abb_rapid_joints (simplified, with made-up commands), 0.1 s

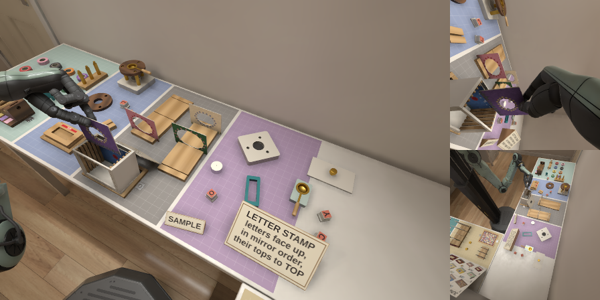R joints -30 11 131 -72 -110 -15, 480 -16 222, -12 -74 -67, 95 -29 14, 0, tips 19 49 148, 22 64 150, 8 54 76, -13 51 67. Torso joints 601. Base. Camera 155 -409 619, 61 9 -78, 20 -98 5
MoveAbsJ [-29.9,11.2,131.4,-71.9,-109.7,-14.8], v10, fine, tool0;
g_MoveTo 0.0;
Set_thumb [19.2,48.6,148.4];
Set_index [22.1,64.5,150.2];
Set_middle [7.9,54.3,75.6];
Set_ring [-13.4,51.3,66.9];
Set_torso [600.6];
Set_base [0.0,0.0,0.0];

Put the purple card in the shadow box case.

MoveAbsJ [-28.4,12.7,130.0,-69.8,-111.1,-16.3], v100, fine, tool0;
Set_thumb [20.5,58.0,145.4];
Set_index [23.3,56.1,146.6];
Set_middle [7.9,53.4,76.1];
Set_ring [-13.4,50.9,67.1];
